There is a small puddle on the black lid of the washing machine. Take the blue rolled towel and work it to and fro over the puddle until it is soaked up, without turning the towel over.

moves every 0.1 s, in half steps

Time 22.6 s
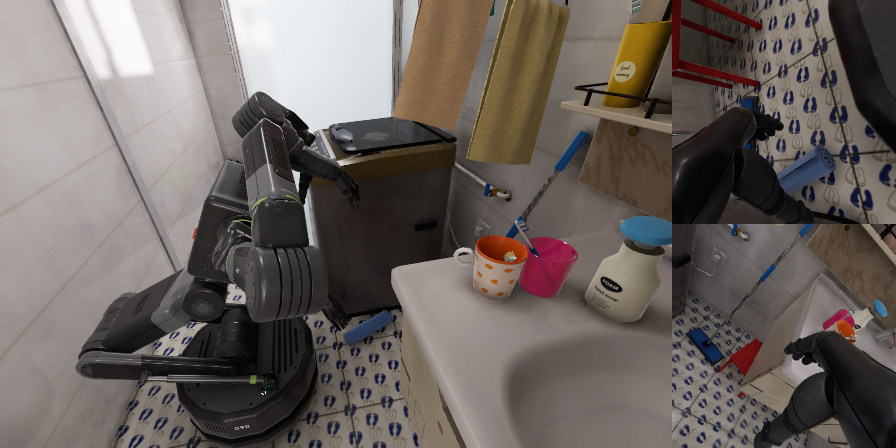C532 R490576399500600500599500515096t515488623i521606624m504606625r487607622l472604602e478567329 L477753478511590541442472577096t515512623i521394624m504393625r487393622l472397603e401678522

hold
hold
hold
hold
hold
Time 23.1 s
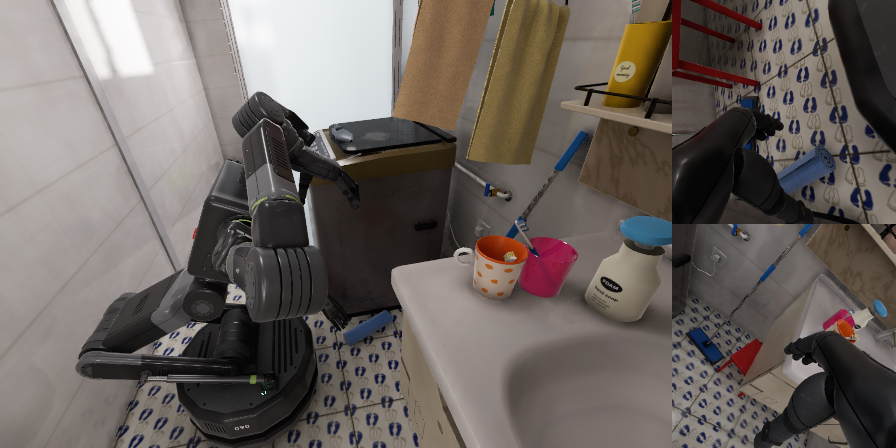C532 R490576399500600500599500515096t515488623i521606624m504606625r487607622l472604602e478567329 L477753478511590541442472577096t515512623i521394624m504393625r487393622l472397603e401678522

hold
hold
hold
hold
hold
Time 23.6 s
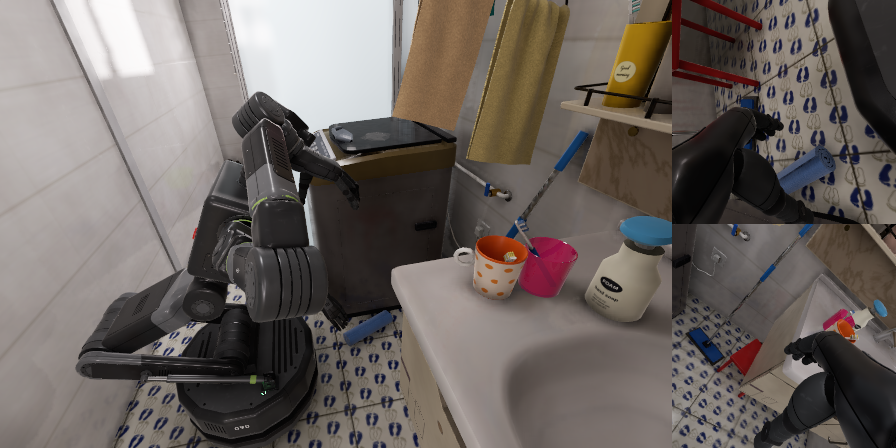C532 R490576399500600500599500515096t515488623i521606624m504606625r487607622l472604602e478567329 L477753478511590541442472577096t515512623i521394624m504393625r487393622l472397603e401678522

hold
hold
hold
hold
hold
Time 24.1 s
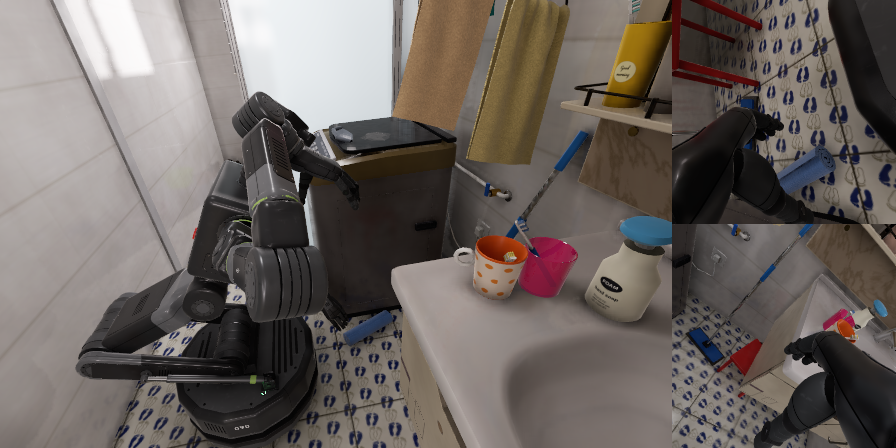C532 R490576399500600500599500515096t515488623i521606624m504606625r487607622l472604602e478567329 L477753478511590541442472577096t515512623i521394624m504393625r487393622l472397603e401678522

hold
hold
hold
hold
hold
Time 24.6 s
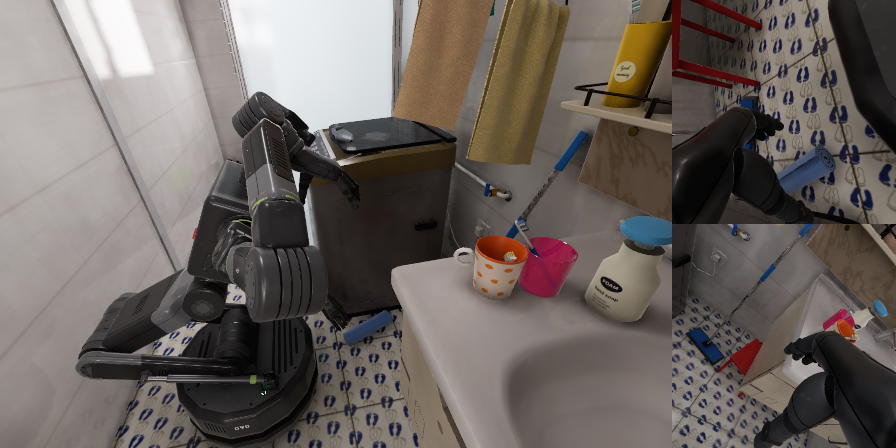C532 R490576399500600500599500515096t515488623i521606624m504606625r487607622l472604602e478567329 L477753478511590541442472577096t515512623i521394624m504393625r487393622l472397603e401678522

hold
hold
hold
hold
hold
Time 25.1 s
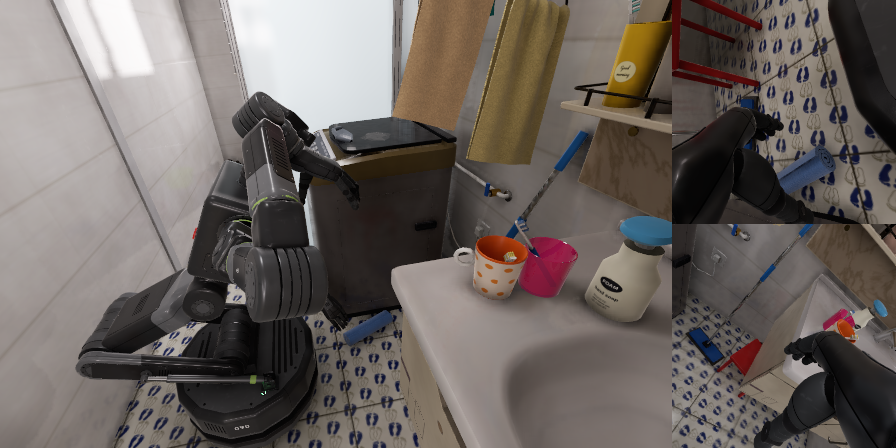C532 R490576399500600500599500515096t515488623i521606624m504606625r487607622l472604602e478567329 L477753478511590541442472577096t515512623i521394624m504393625r487393622l472397603e401678522

hold
hold
hold
hold
hold
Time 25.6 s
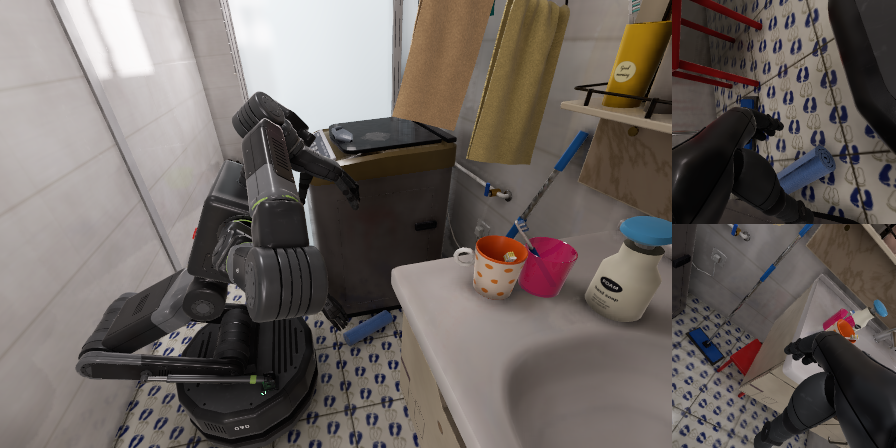C532 R490576399500600500599500515096t515488623i521606624m504606625r487607622l472604602e478567329 L477753478511590541442472577096t515512623i521394624m504393625r487393622l472397603e401678522

hold
hold
hold
hold
hold
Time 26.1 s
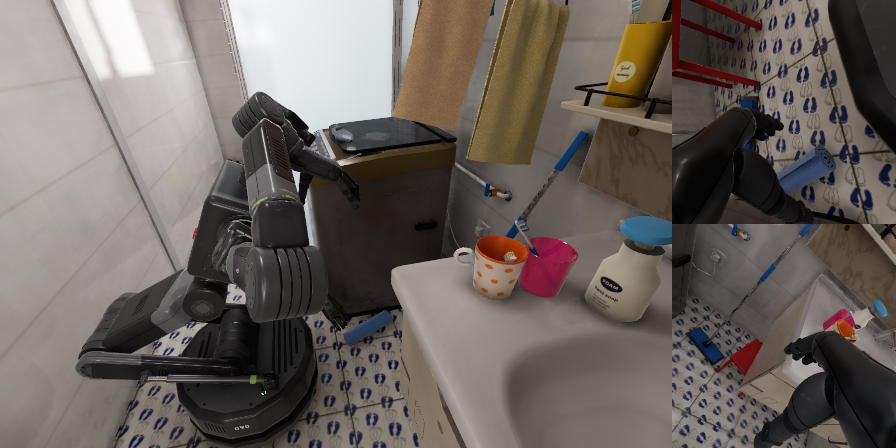C532 R490576399500600500599500515096t515488623i521606624m504606625r487607622l472604602e478567329 L477753478511590541442472577096t515512623i521394624m504393625r487393622l472397603e401678522

hold
hold
hold
hold
hold
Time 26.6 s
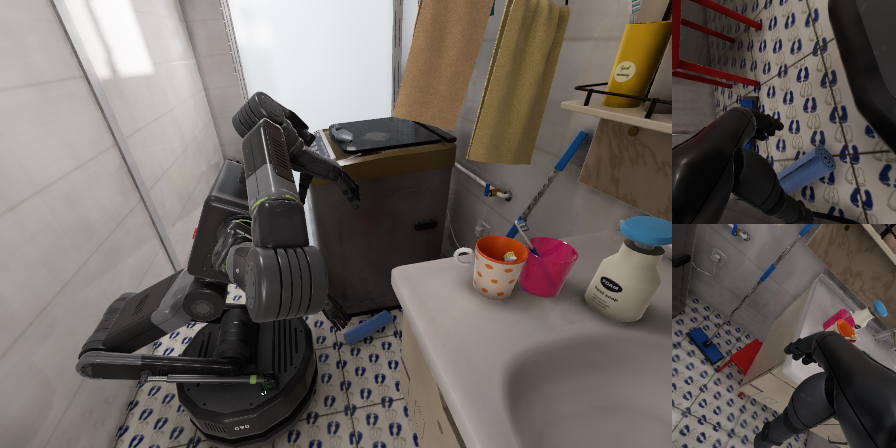C532 R490576399500600500599500515096t515488623i521606624m504606625r487607622l472604602e478567329 L477753478511590541442472577096t515512623i521394624m504393625r487393622l472397603e401678522

hold
hold
hold
hold
hold
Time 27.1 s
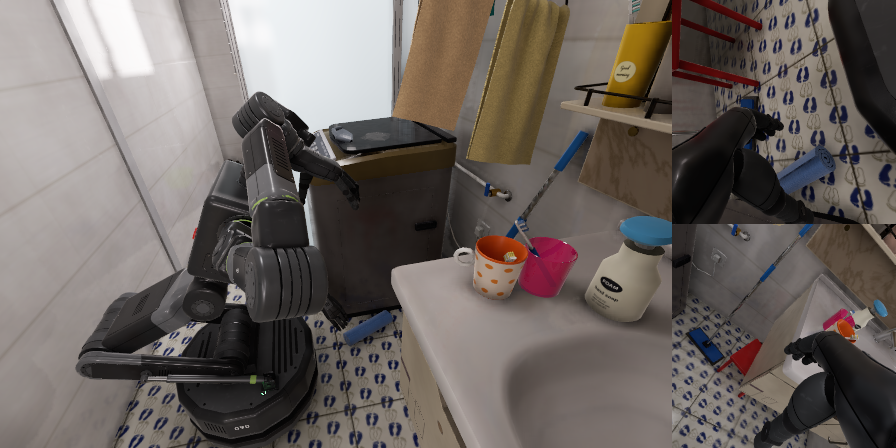C532 R490576399500600500599500515096t515488623i521606624m504606625r487607622l472604602e478567329 L477753478511590541442472577096t515512623i521394624m504393625r487393622l472397603e401678522

hold
hold
hold
hold
hold
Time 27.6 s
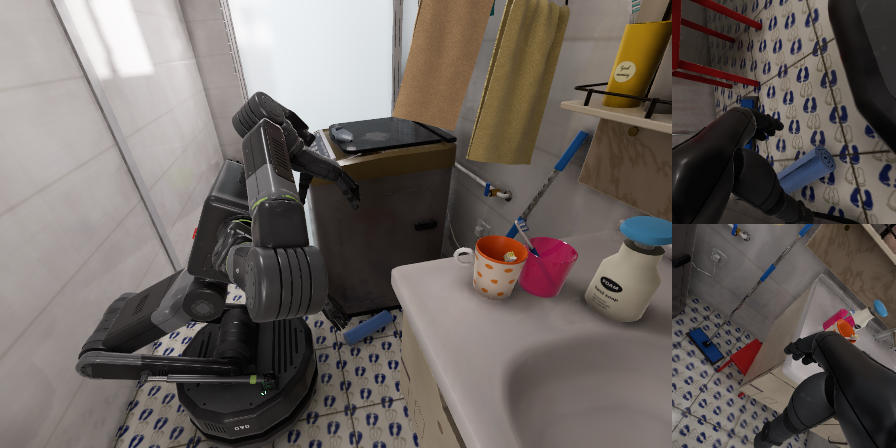C532 R490576399500600500599500515096t515488623i521606624m504606625r487607622l472604602e478567329 L477753478511590541442472577096t515512623i521394624m504393625r487393622l472397603e401678522

hold
hold
hold
hold
L501500502
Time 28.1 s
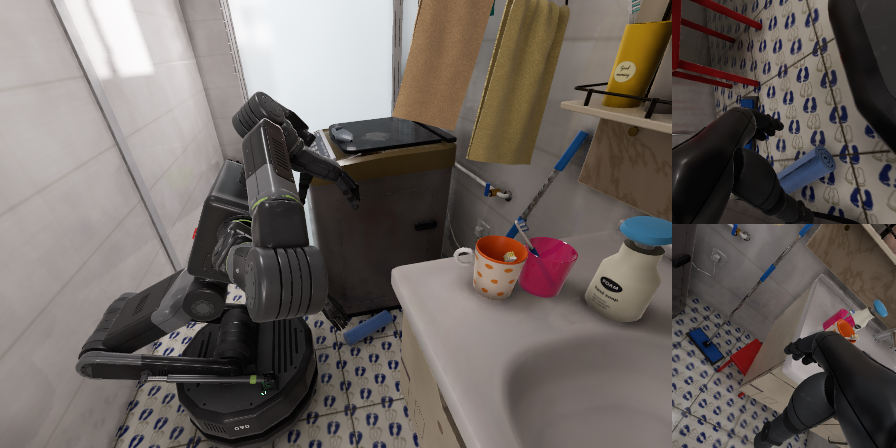C532 R490576399500600500599500515096t515488623i521606624m504606625r487607622l472604602e478567329 L477753478511590541442472577096t515512623i521394624m504393625r487393622l472397603e401678522

L505506503500502500500
L516518510500504500500e510504487
L527534519501508502500e515508474
L536548524501508502500e523512465
L540560529500510500500e530514461
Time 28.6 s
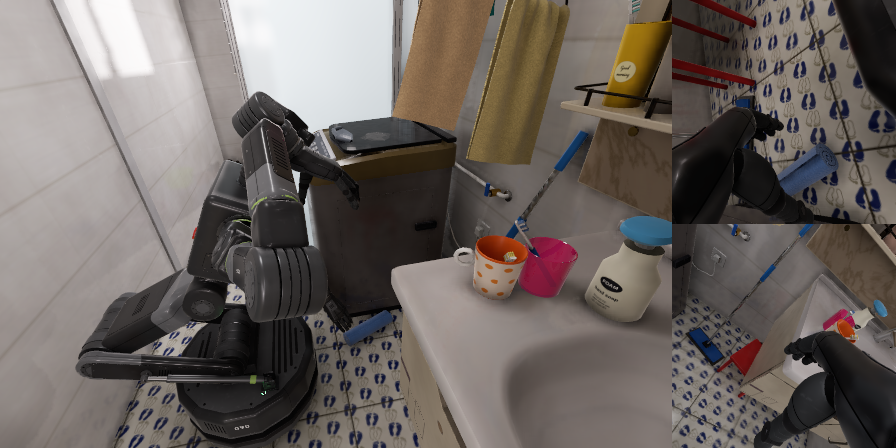C532 R490576399500600500599500515096t515488623i521606624m504606625r487607622l472604602e478567329 L481759480512590542445471578096t515512623i521394624m504393625r487393622l472397603e404680518

L540566529497510500500e535514454
L533568527496508498500e536512450
L528566521495506497500e536510450
L516562513e535508454
L510552505497502497500e531504460
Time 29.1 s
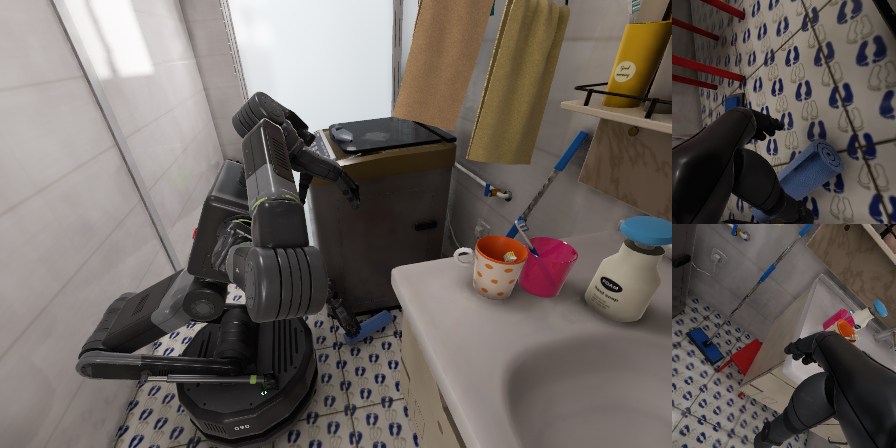C532 R490576399500600500599500515096t515488623i521606624m504606625r487607622l472604602e478567329 L491777486515591538451474583096t515512623i521394624m504393625r487393622l472397603e413683506

L502540499497500497500e525502468
L500526497e517500477
L499514498497500500500e510500487
hold
hold
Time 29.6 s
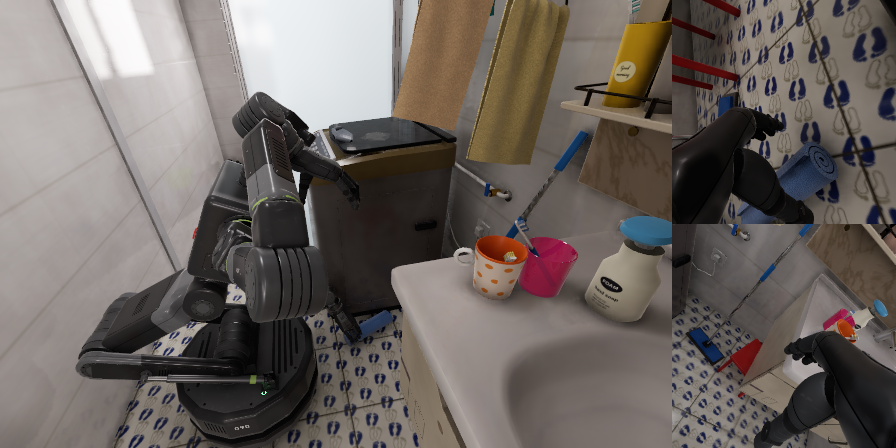C532 R490576399499600500599501515096t515488623i521606624m504606625r487607622l472604602e478567329 L491784485516592536450475583096t515512623i521394624m504393625r487393622l472397603e416683500

hold
hold
hold
L499498498
hold
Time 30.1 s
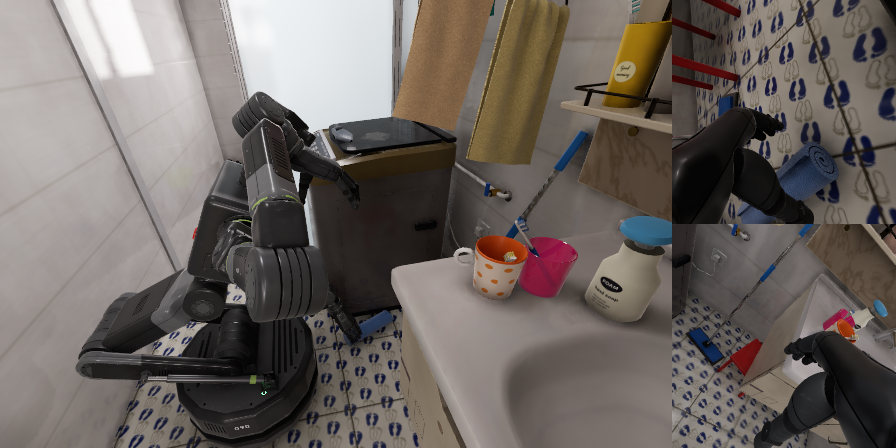C532 R490576399500600500599500515096t515488623i521606624m504606625r487607622l472604602e478567329 L491784485516592536450476583096t515512623i521394624m504393625r487393622l472397603e416683500

hold
hold
hold
hold
hold
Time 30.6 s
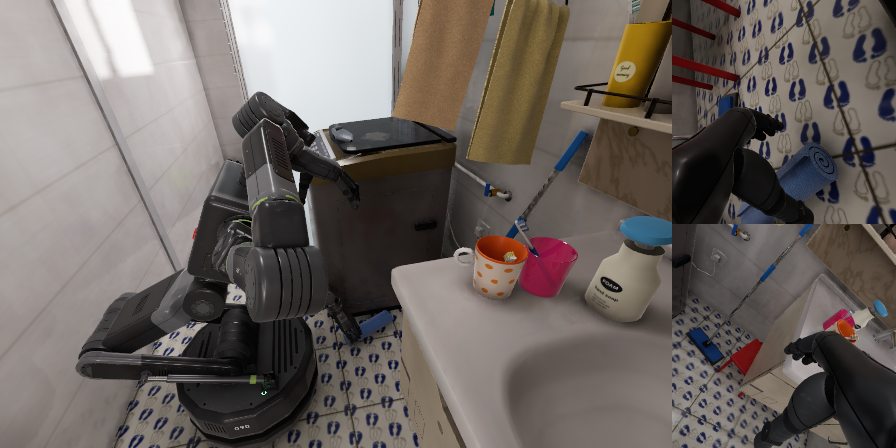C532 R490576399500600500599500515096t515488623i521606624m504606625r487607622l472604602e478567329 L491784485516592536450476583096t515512623i521394624m504393625r487393622l472397603e416683500

hold
hold
hold
hold
hold
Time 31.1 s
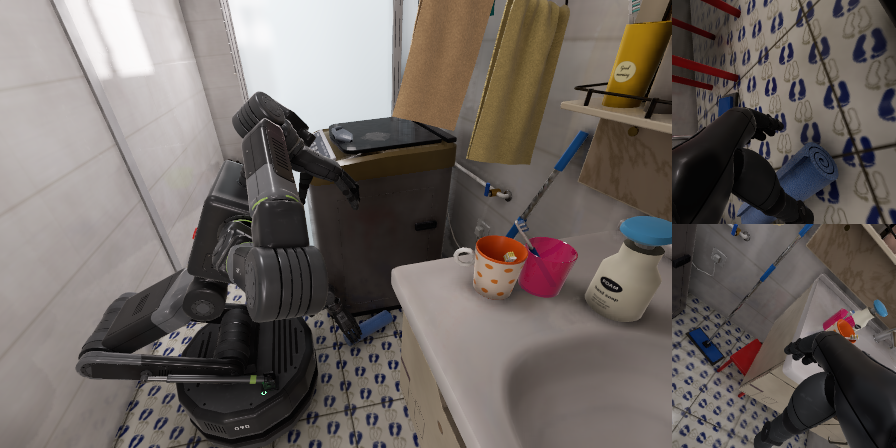C532 R490576399500600500599501515096t515488623i521606624m504606625r487607622l472604602e478567329 L491784485516592536450476583096t515512623i521394624m504393625r487393622l472397603e416683500

hold
hold
hold
hold
hold
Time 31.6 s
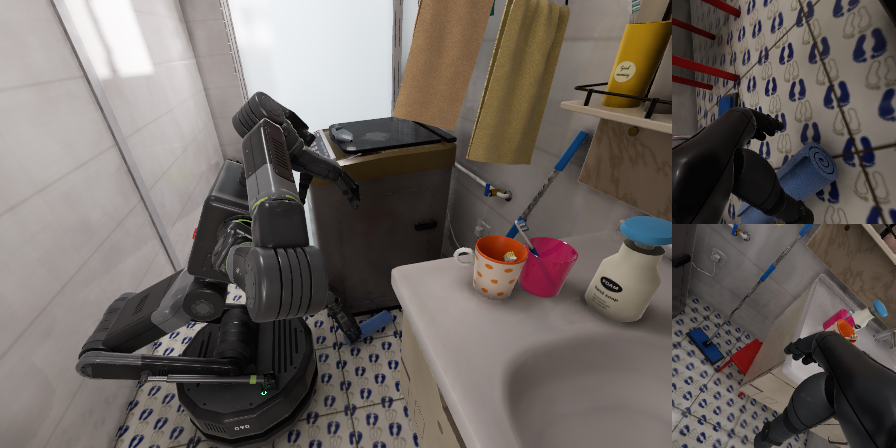C532 R490576399500600500599500515096t515488623i521606624m504606625r487607622l472604602e478567329 L491784485516592536450476583096t515512623i521394624m504393625r487393622l472397603e416683500

hold
hold
hold
hold
hold
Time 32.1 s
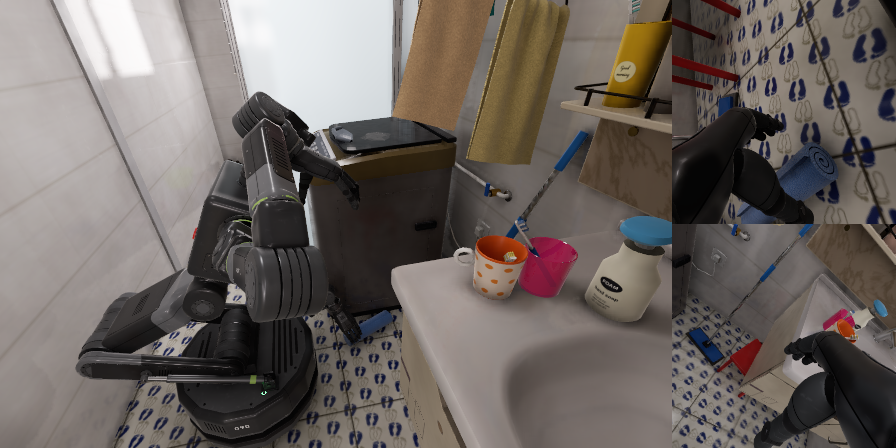C532 R490576399500600500599500515096t515488623i521606624m504606625r487607622l472604602e478567329 L491784485516592536450476583096t515512623i521394624m504393625r487393622l472397603e416683500

hold
hold
hold
L503522510t500494501i500501500m500502500r500502500l500502501
L507546518t500493502i500504501m500505500r500505500l500504502
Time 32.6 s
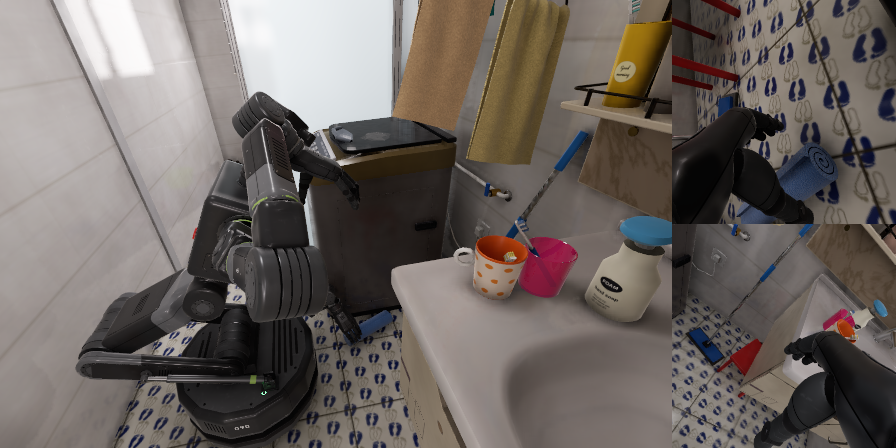C532 R490576399500600500599500515096t515488623i521606624m504606625r487607622l472604602e478567329 L491785485516592536451476583096t515510623i521395624m504394625r487394622l472398603e417683501

R498498501 L508556522i500506501r500505500l500504502
L507548520499500498500i500505501m500505500r500505500
L504538517i500501500m501500500
L505530515t500493501i500503501m500501500r500502500
L502520506t500499500i500501500m500502500r500501500
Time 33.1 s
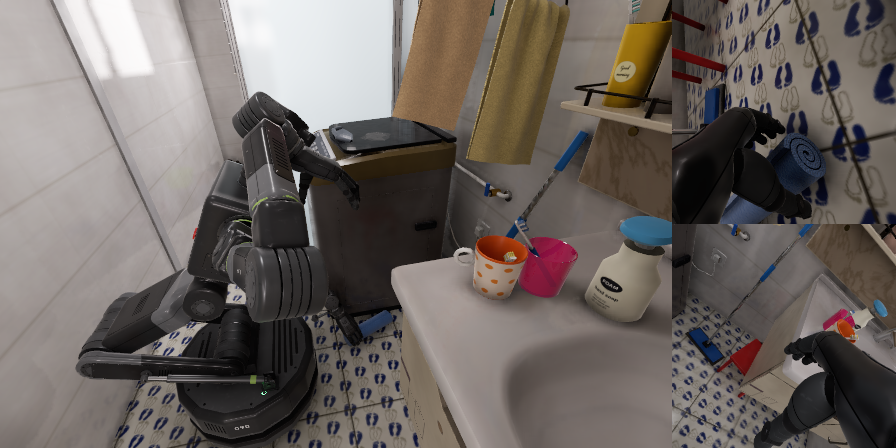C532 R490576399500600500599500515096t515488623i521606624m504606625r487607622l472604602e478567329 L493797490516592536450476583090t515505625i521401626m504399625r488401622l472404606e435682505

L503514510t500497500i500502500m500502500
L501508510500500500500t500503499i500499499e539490490
L501506507m500502500e540486479
Li500499500
Lm500501500
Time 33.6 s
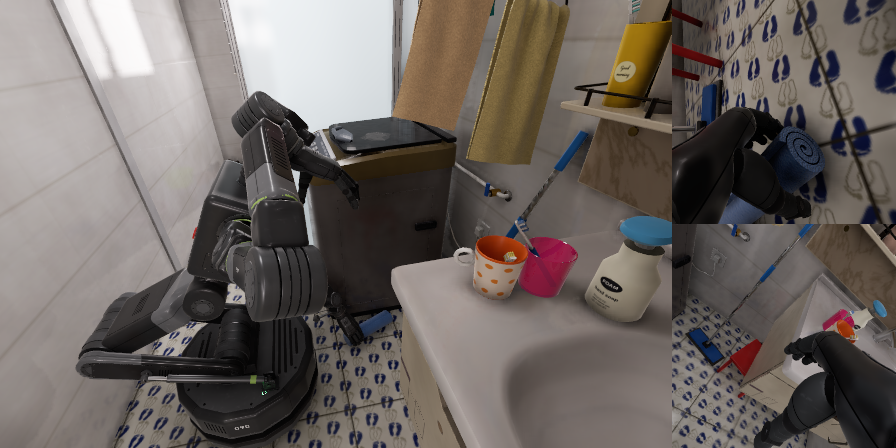C532 R490576399500600500599500515096t515488623i521606624m504606625r487607622l472604602e478567329 L494800492516592536450476583087t515504624i521402625m504402625r488401622l472404606e443679503

hold
L502498499l500498499
hold
hold
hold
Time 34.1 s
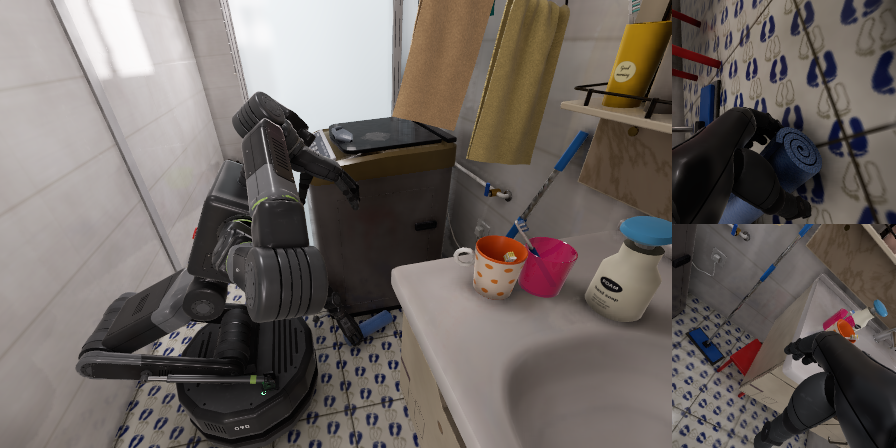C532 R490576399500600500599500515096t515488623i521606624m504606625r487607622l472604602e478567329 L494800492516592536450476583087t515504624i521402626m504402625r488401622l473403606e444679502

hold
Lt500495500i500504500m500505500r500504500l500505502
Lr500505500
Lt500495500i500504500m500505500r500505500l500505502
Lt500495500i500504500m500505500r500505500l499505501
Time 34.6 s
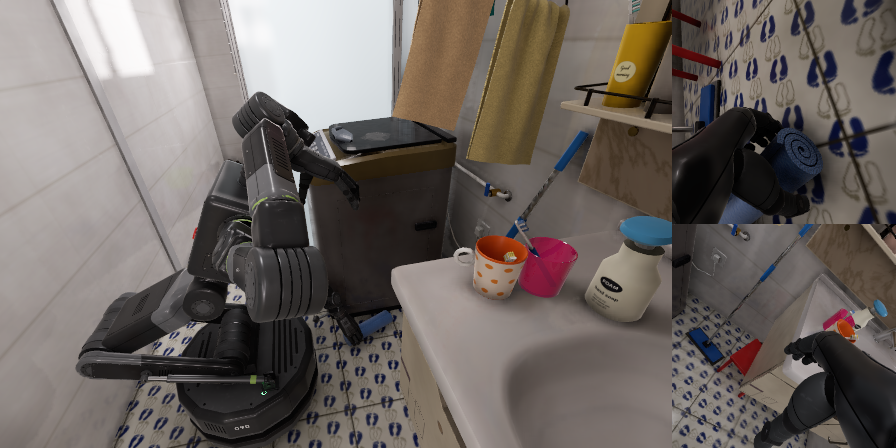C532 R490576399500600500599500515096t515488623i521606624m504606625r487607622l472604602e478567329 L494800492516592536450476583078t515499624i521406626m504407625r488406622l473410609e444679502

Lt500495500i500504500m500505500r500505500
Lt500495500i500504500m500505500r500505500l500504500
Lt500499500i500499500m500501500r500505500
Lt501486500i500506501m500503500l500497500
Lt502469497i500515500m500508499
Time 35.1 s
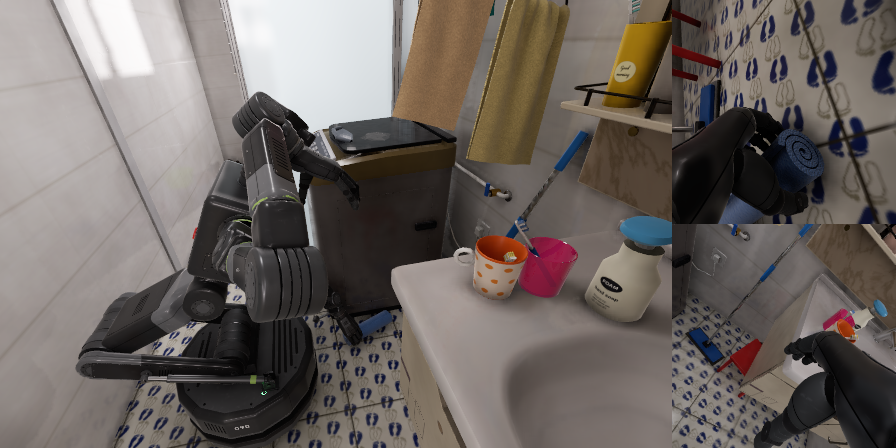C532 R490576399500600500599500515096t515488623i521606624m504606625r487607622l472604602e478567329 L494800492516592536450476583071t515495624i521409626m504410625r488413622l472414610e444679502

Lt503454490i500524498m500513498
Lm500513498r500507500
Lt504456489i499526497m500516498r500508500l500504500
Li499526497m500517498r500508499
Lt503461489r500508499
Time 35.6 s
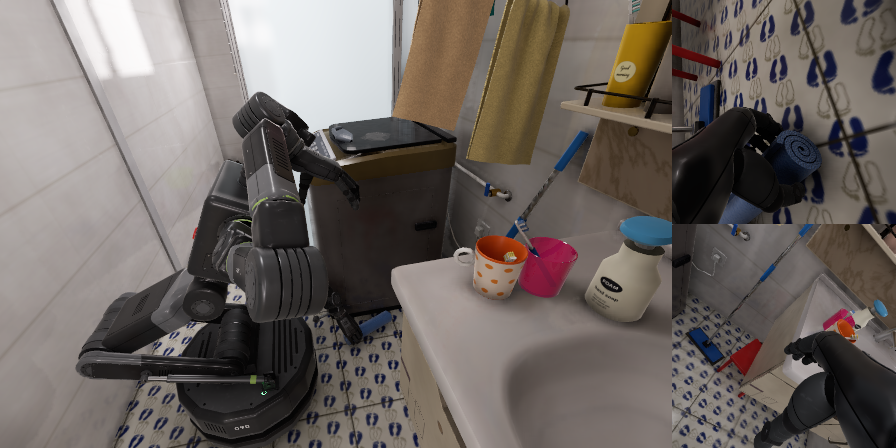C532 R490577399499600500599501515096t515488623i521606624m504606625r487607622l472604602e478567329 L494800491516592536450476583056t516485624i520414625m504414625r487417622l472415610e444679502

Li500524497r501508499
Lt503460486i500530494m501520496r501508499l500502500
Lt503461486i500530494m501520496r500508499l500508500
Lt502461486r500508499l500509500
L500494503e488504505
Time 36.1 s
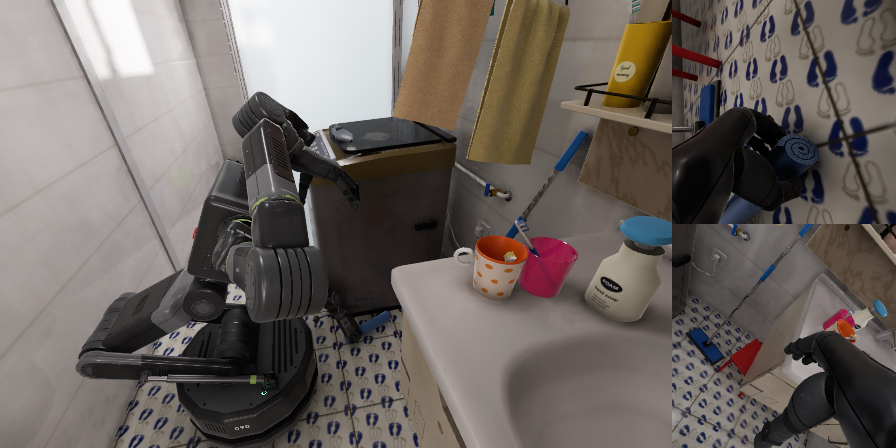C532 R490576399500600500599500515096t515488623i521606624m504606625r487607622l472604602e478567329 L494800492516592536450476583041t516478624i521421625m504422625r488425621l472423610e444679502

L497490500r500506500e473508515
L495486494e460510524
L492482491497500500500r500506499e456510525
L491474492r500507499e445510518
L489462493500500500500e428510509
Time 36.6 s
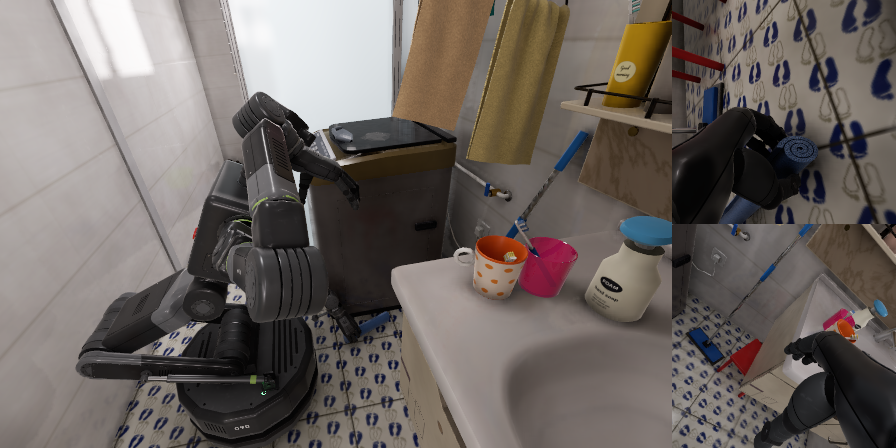C532 R490576399499600500599501515096t515488623i521606624m504606625r487607622l472604602e478567329 L493797491516592535451477584036t515475623i521423625m505424625r487428621l472425610e435682507

L488454492e421508500
L485448495r501502499e422506495
L486446493502498499500r501500500e429502495
L488450492r500501500e442500494
L490462495r500505499e461498494
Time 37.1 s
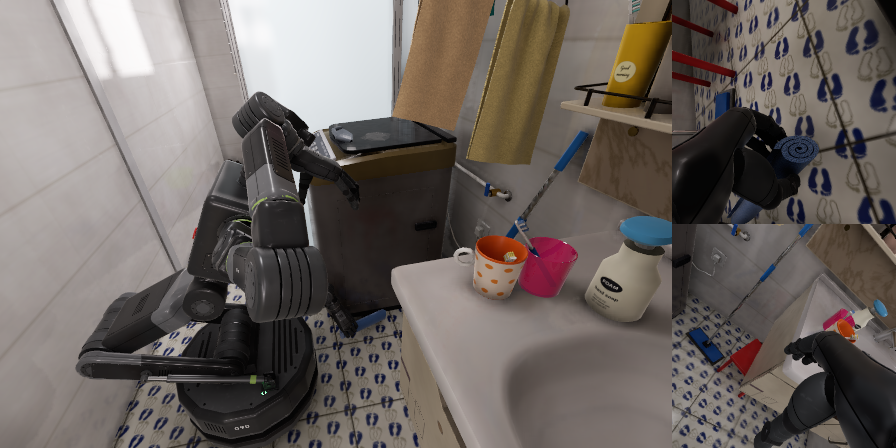C532 R490576399499600500599501515096t515488623i521606624m504606625r487607622l472604602e478567329 L489785489516592536450476583036t515475623i521424625m505425625r488428622l472425610e416683508

L494478500
Lr500503499
L500498500
hold
hold
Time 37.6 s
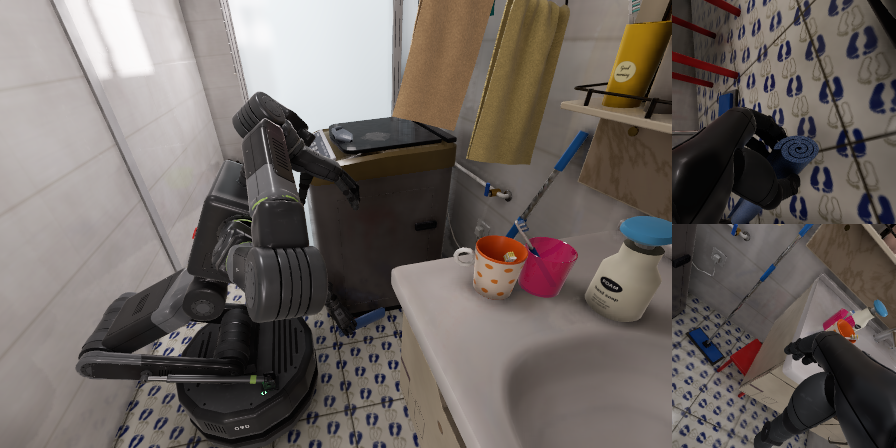C532 R490576399499600500599501515096t515488623i521606624m504606625r487607622l472604602e478567329 L489783489516592536450476583036t515475623i521424625m505425625r487428621l472425610e414682508

hold
hold
L500498497
hold
hold
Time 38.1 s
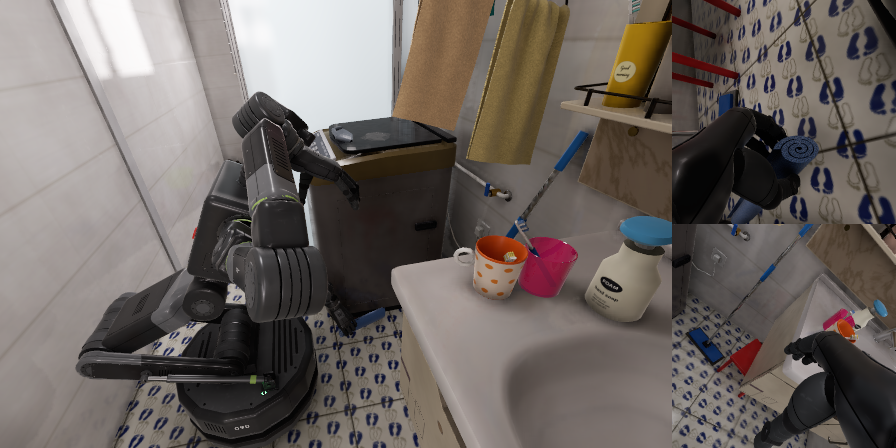C532 R490576399500600500599500515096t515488623i521606624m504606625r487607622l472604602e478567329 L489783488516592536450476583036t515475623i521424625m505425625r487428621l472425610e414682508

hold
L496484495502502499500
L491466487t505467487r501504499
L485446479502504499500e458496507
L481432472502504499500e456492522
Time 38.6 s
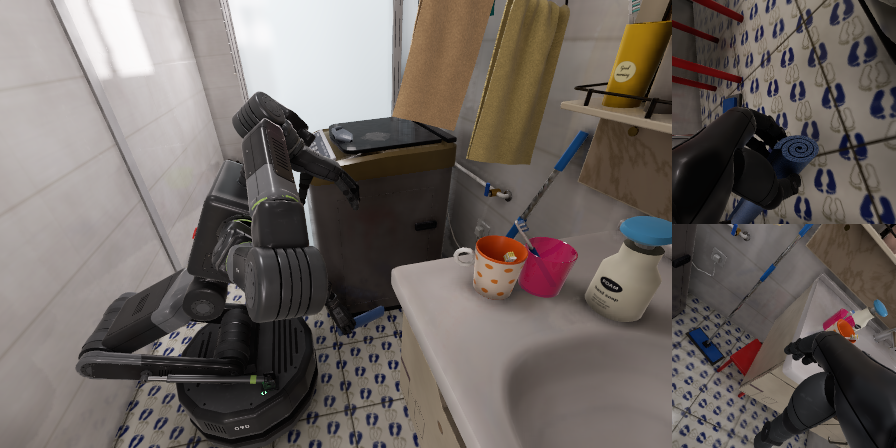C532 R490576399500600500599501515096t515488623i521606624m504606625r487607622l472604602e478567329 L487777486517592536451476584036t516475623i521423625m505425625r488429621l472425610e409682508

L478426471503504500500e461490534
L478422469500504500500t503467487r500502500e466490531
L478424469500504500500e467490520
L478426469500504500500e469492503
L482436473503504500500r500501500e474494494
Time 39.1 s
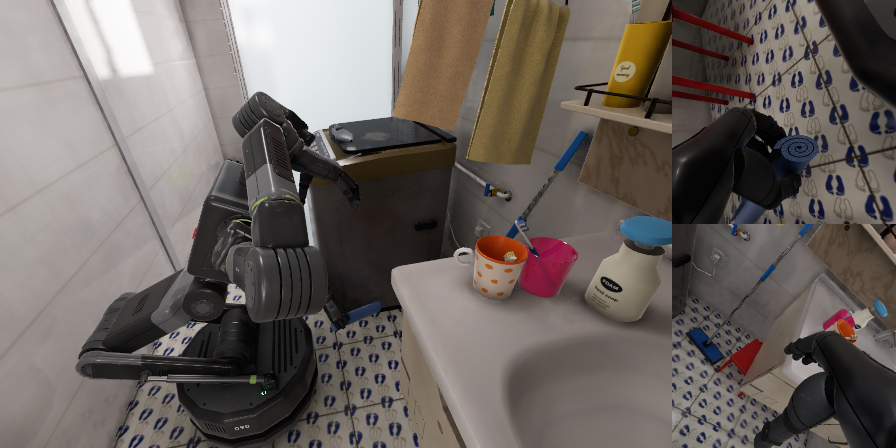C532 R490576399499600500599501515096t515488623i521606624m504606625r487607622l472604602e478567329 L482760479518591536454475585036t516475623i521423625m505425625r488429621l472425610e399679515

L485448479503504500500e481496493
L492470488e490498495
Le497500497
hold
hold
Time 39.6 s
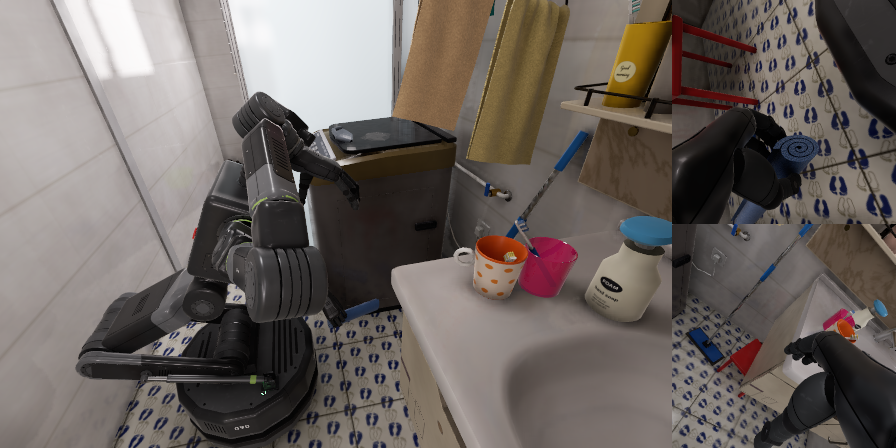C532 R490576399499600500599501515096t515488623i521606624m504606625r487607622l472604602e478567329 L479752476518591537456474586036t516475623i521423625m505425625r488429622l472425610e397679514

hold
R496494501 L501494502
R494486500e497490500 L503486500e504490505
R493474501500500497500e495480497 L504474502500500497500e508476509
R493462501e492468497 L504464502t502467488r500501499e508460509
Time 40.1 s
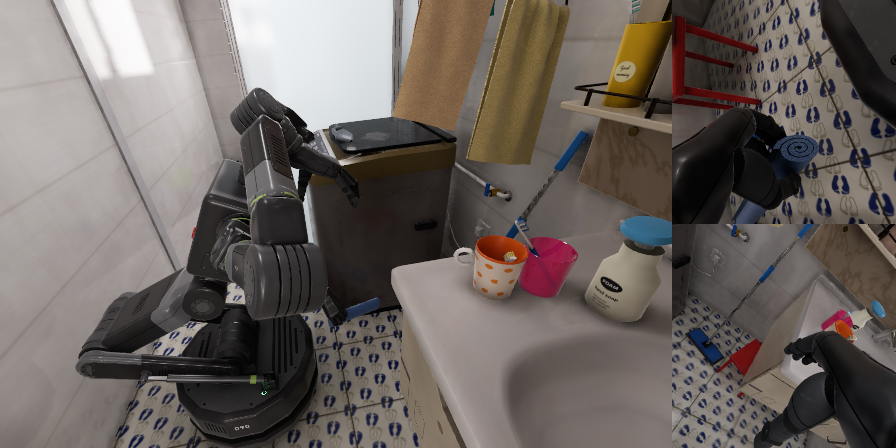C532 R489574399500600500599500515096t515488623i521606624m504606625r487607622l472604602e477565329 L480749476518591537456474586036t516475623i521423625m505425625r488429622l472425610e397677515

R493456501e492462497 L501458502e508450509
R496450501e494458500 L503448500e508444509
R496444501e498454504 L501442502r501505499e505442509
R497442503500500497500e497454505 L500440500499500498500e504442507
R497446503e494458502 L497448500e503444503
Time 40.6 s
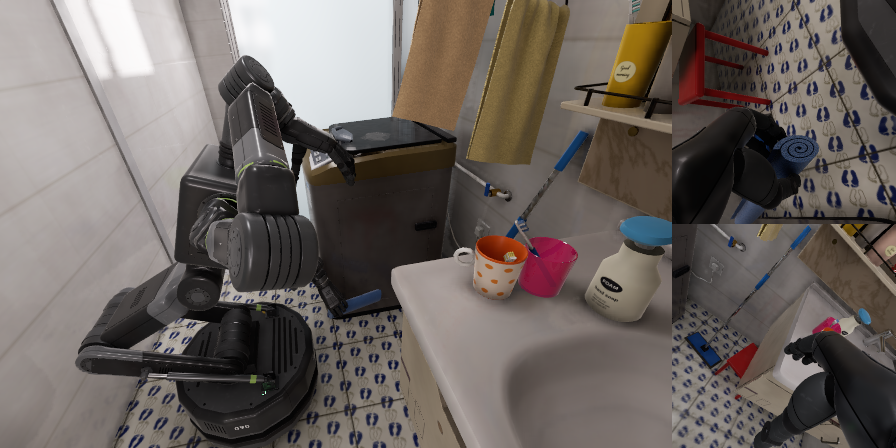C532 R488561399501600500599499516096t515488623i521606624m504606625r487607622l472604602e476554330 L481736476519591537456475586036t515475623i521424625m505425625r488430621l472425610e399663517

R498452501e492460499 L498454501t503467487r500502500e504446502
R498454501500500500500e492460499 L498456501e504446502
R498454501e490458501 L500452500e504446502
R498454501e489460499 L500454500e504446499
R498454501e489460499 L498454501e504446499
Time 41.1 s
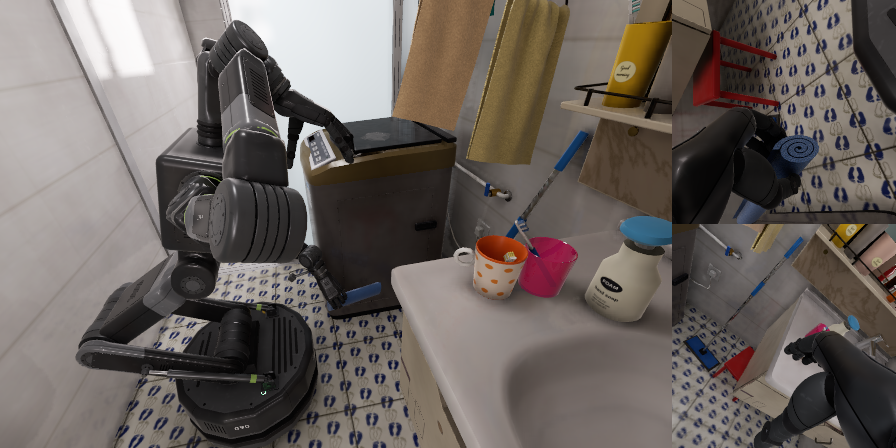C532 R488549399501600500599499516096t515488623i521606624m504606625r487607622l472604602e473543330 L481725476519591537456475586036t515475623i521423625m505425625r488429621l472425610e400649517

R497452503e489458499 L497452500e503446500
R497454503e487458500 L499452498m500513496r500501499e503446500
R498458501e487460498 L497458500e503448497
R498456501e489460499 L498456501e503448497
R501452502500500500500e490458501 L498454501r500505499e502448499
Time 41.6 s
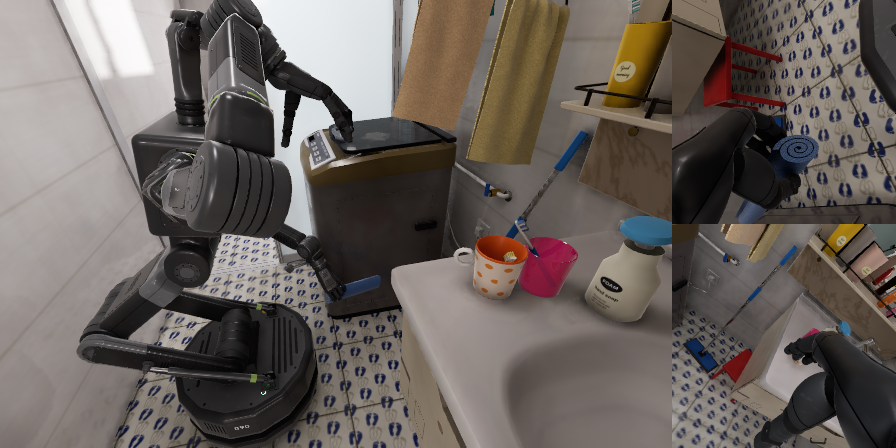C532 R488538399501600500599499516096t515488623i521606624m504606625r487607622l472604602e471533330 L481714476519591537456475586036t515475623i521423625m504425625r488429621l472425610e401636517

R500454503e490458501 L497454500e503448497
R500458503e489460499 L497456500r500503500e503448497
R498454501e491458502 L497454500500500500500r501500500e503448497
R500454500e491460502 L498454501e503448497
R501456502498500501500e491460502 L498454501e503448497
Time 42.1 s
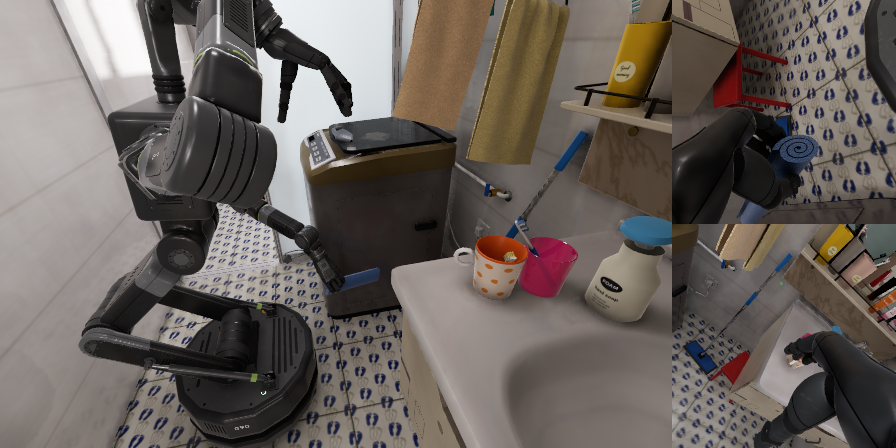C532 R489527399501600500599499516096t515488623i521606624m504606625r487607622l472604602e468523330 L480703476519591537456475586036t515475623i521423625m504425625r489429621l472425610e401623517

R503456503e493458504 L497454500r500503499e503448497
R501452504e494458505 L497452500500500500500e503448500
R500454503e495462504 L497454500e503450500
R501458502e494466502 L498458501e504452499
R501466502e494468500 L497466500e505452496
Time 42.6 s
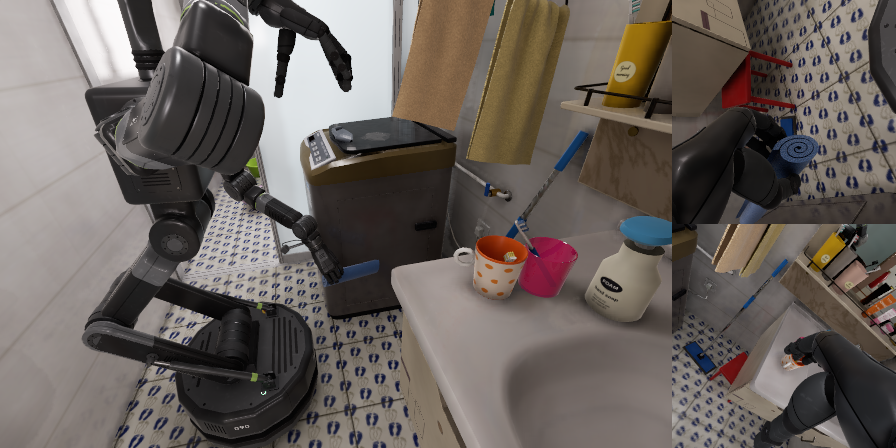C532 R489516399500600500599500516096t515488623i521606624m504606625r487607622l472604602e467513331 L480692476519591537456474586036t515475623i521423625m504425625r488430621l472425610e402610517

R501474502e494474500 L498474501500500500500e506458495
R501486502e500488503 L497486500e505474496
R501494502501500502500 L497494500
L497498500500500500500
R500496503 L501496502
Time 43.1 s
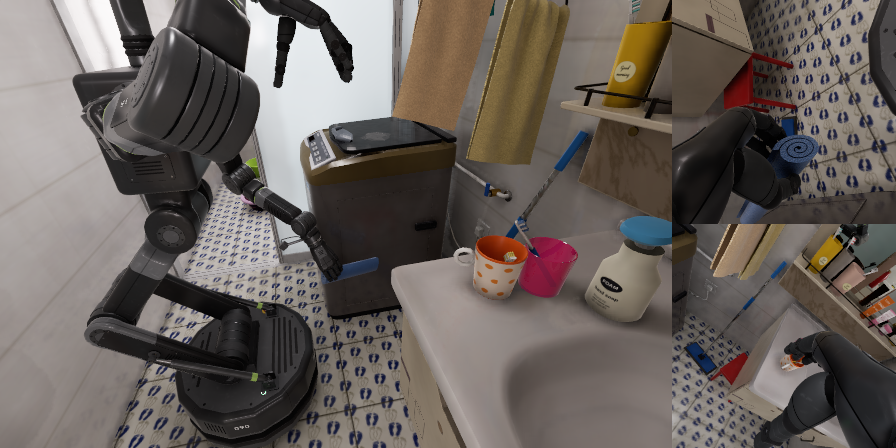C532 R490513399500600500599500516096t515488623i521606624m504606625r487607622l472604602e466510331 L479689476518591537456474586036t515475623i521423625m504425625r488430621l472425610e403604516

hold
hold
L500474500497502497500
L500452500495502494500
L501430502492502488500
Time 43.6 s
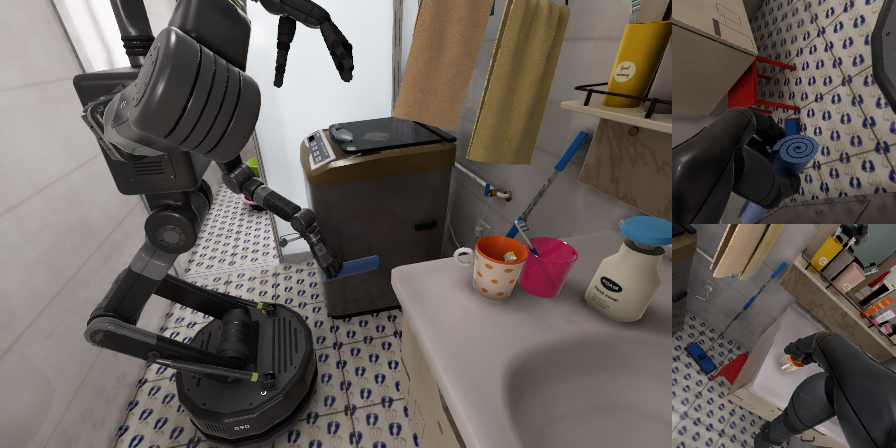C532 R490513399500600500599500516096t515488623i521606624m504606625r487607622l472604602e466510331 L479684475520592535456477587036t515475623i521423625m504425625r488430621l472425610e402603519

L501418502491502487500
L505402503489502484500
L508394503487502482500
L512388505487502482500
L512390505486504483500
